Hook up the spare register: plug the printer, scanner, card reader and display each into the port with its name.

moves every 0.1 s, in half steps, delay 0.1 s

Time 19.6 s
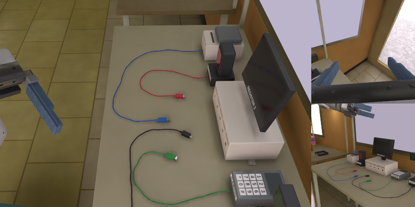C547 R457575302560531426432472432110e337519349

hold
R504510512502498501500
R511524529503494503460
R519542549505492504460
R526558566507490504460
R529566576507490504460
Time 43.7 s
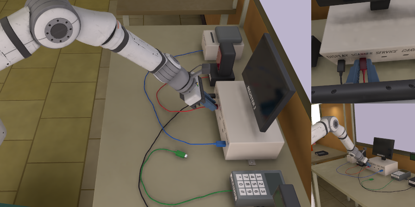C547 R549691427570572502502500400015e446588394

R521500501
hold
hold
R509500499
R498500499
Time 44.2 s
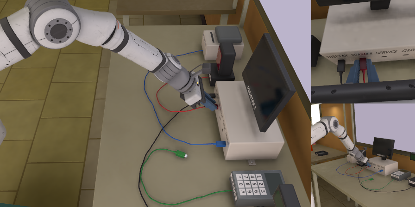C547 R549691427569572501502500400015e446589394

hold
R496500499
hold
hold
R498500499500500500521
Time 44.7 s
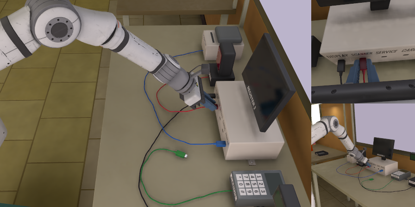C547 R549691427571571502503500400015e446588394

hold
hold
hold
hold
hold
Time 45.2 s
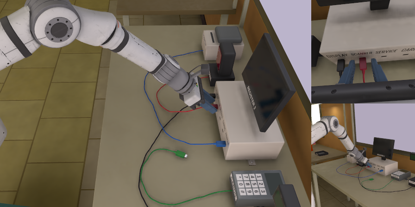C547 R548691427571571502503500400036e446588394

R496496501
R488482498
R477468492500502500500
R460466469500506500500
R447476444500512500500
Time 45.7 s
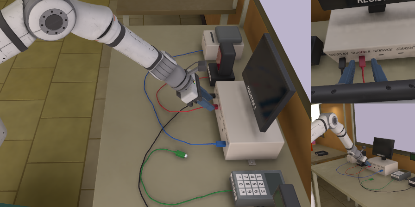C547 R545686425571571501501500400036e444583394

R443486425500516500500
R443494421499518502500
R441502418497520501500
R442506417498520499500
R443510419500520500500
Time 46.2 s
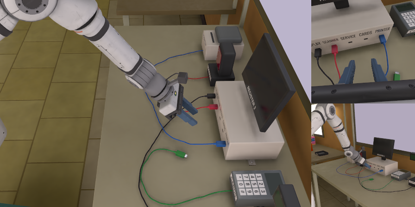C547 R529684405570571490486499401036e439569388

R444514424500520500500
R452524437500520500500
R466532452500518500500
R481534470499518502500
R493530485497516501500
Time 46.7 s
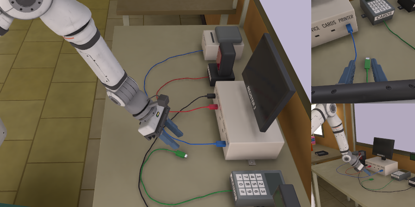C547 R516690388567571478468500405036e439565385

R498516495
R498506499500502500500
R500498500
hold
hold
hold
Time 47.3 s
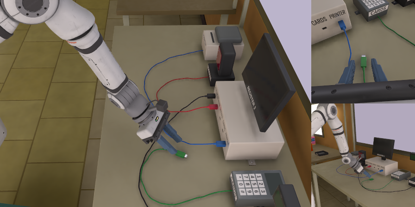C547 R516693387565571474463499407036e441569386

R508510496501506498500
R513522494501512498500
R513528494500510500500
R510524495500506500500
R504520495500504500500
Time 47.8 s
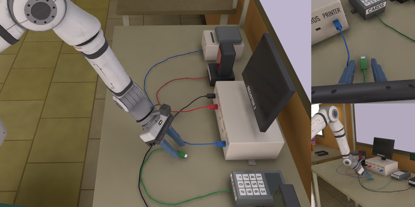C547 R518698386564571470457500410036e443573387

R503514499
hold
hold
R499498502500500500464
R499500502
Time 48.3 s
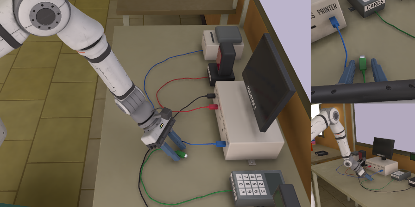C547 R519700386563571469456500410036e444576387

R500502500
hold
hold
hold
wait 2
R500476500500494500500
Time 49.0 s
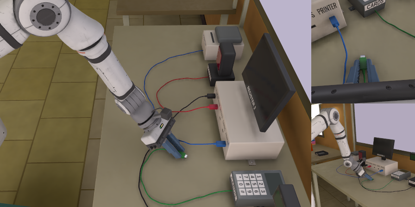C547 R519701386563571469456500410015e444576387

R504452506500488500500
R519436519500482500500
R538438538500474500500
R560464554500468500500
R573494563500466500500
